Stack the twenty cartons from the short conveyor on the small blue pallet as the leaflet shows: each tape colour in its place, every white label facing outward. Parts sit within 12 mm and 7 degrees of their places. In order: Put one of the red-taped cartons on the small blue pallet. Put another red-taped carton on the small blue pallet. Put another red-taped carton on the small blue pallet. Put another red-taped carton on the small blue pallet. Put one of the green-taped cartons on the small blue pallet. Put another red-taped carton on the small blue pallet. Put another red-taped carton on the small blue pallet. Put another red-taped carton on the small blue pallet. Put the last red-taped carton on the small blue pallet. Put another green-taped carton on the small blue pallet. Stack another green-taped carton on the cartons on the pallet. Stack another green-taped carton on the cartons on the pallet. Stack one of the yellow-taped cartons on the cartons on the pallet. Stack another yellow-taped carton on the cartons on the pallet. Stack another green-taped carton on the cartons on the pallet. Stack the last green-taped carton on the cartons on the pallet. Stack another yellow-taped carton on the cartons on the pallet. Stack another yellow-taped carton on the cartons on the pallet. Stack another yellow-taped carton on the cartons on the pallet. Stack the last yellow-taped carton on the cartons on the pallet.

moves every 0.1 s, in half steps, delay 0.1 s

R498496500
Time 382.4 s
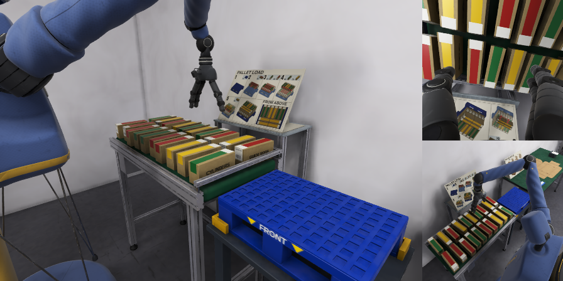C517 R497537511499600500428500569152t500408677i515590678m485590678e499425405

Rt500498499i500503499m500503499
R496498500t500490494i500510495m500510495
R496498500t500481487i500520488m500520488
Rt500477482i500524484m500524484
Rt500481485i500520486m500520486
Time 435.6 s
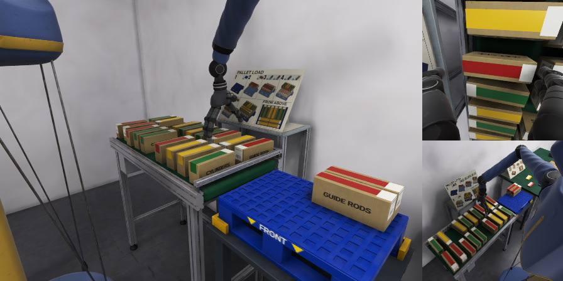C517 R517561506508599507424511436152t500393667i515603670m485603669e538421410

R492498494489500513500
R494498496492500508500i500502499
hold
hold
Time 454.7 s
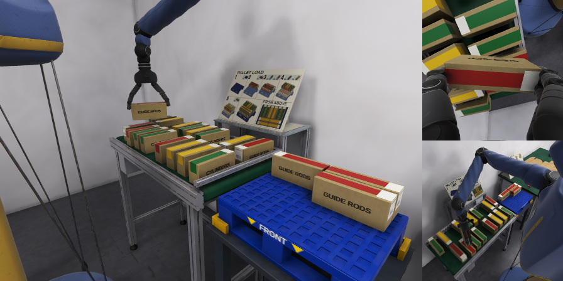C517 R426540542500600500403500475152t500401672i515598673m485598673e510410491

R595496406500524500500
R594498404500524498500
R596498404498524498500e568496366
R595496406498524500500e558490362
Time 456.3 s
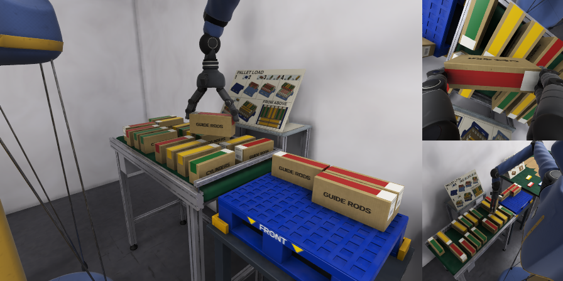C517 R508542465500600500410500544152t500401672i515598673m485598673e534409371

R597496406500524500500
R594496404498524498500e458498394
R594494404498524498500e458504404
R595494406500524498500e459504414
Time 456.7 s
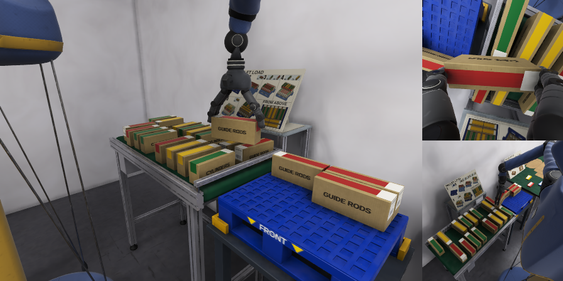C517 R529542445499600500419499559152t500401672i515598673m485598673e526409348

R595494406500524498500e462500426
R591498408500524498500e466498440
R587502413500524498500e471502452
R572506428500518498500e482500471
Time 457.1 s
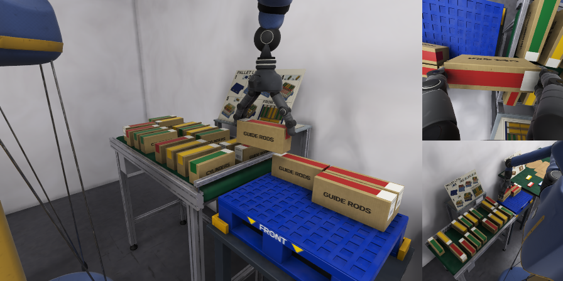C517 R549543426499600500431499572152t500401672i515598673m485598673e518409334

R549514449498512498500e491502487
R526516472498508498500
R511514489
R500506498
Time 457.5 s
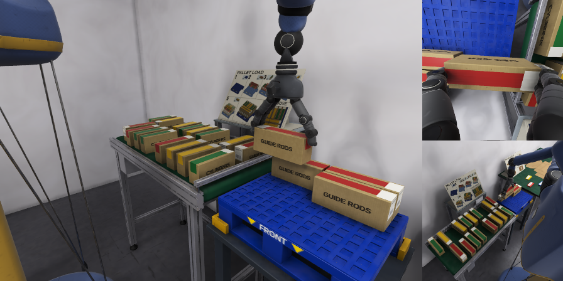C517 R557548419499600500436500577152t500401672i515598673m485598673e518409333

R496500498
hold
R496494498502500498500
hold
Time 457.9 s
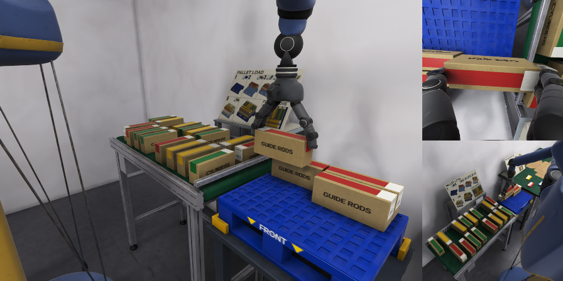C517 R557549418500600500436500577152t500401672i515598673m485598673e517409332

hold
hold
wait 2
R496490500
hold
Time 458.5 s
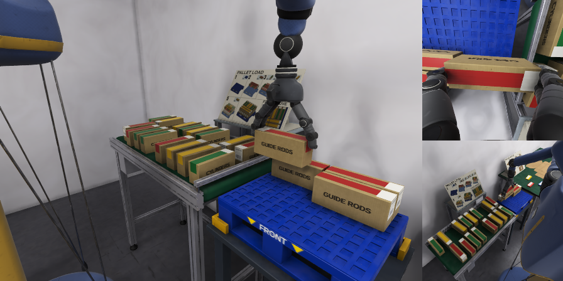C517 R557549419500600500436500577152t500401672i515598673m485598673e517409332

hold
hold
R496502500
R496516500
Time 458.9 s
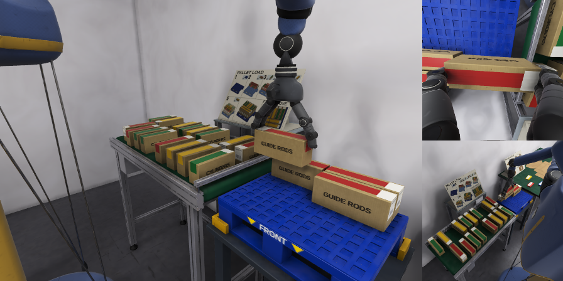C517 R557549419500600500436500577152t500401672i515598673m485598673e517409333

R498536500t500531510
R500554500
R498564500
R500564500
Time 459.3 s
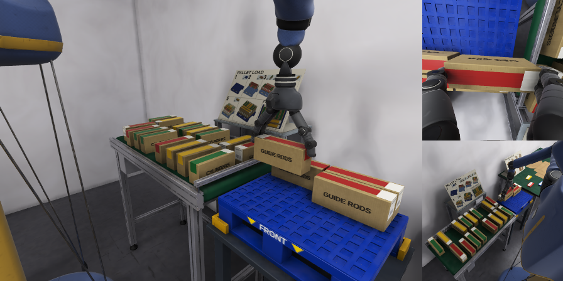C517 R557559419500600500436500577152t500401672i515598673m485598673e522409340

R502552502
R502538502
R500524502
R500514500
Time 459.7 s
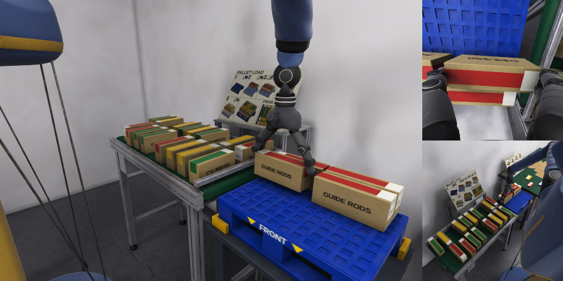C517 R558571420500600500436500577152t500401672i515598673m485598673e525410347

R500506500
hold
hold
R498498500
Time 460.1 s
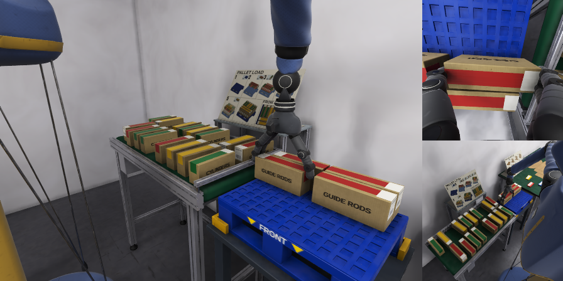C517 R558573420501600500436501577152t500401672i515598673m485598673e526410348

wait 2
R498500498t500523508i500481507m500481507
R498498498t500507503i500494503m500494503
R496496500t500499500i500501500m500501500
Rt500498499i500502499m500502499
Rt500498498i500503497m500503497
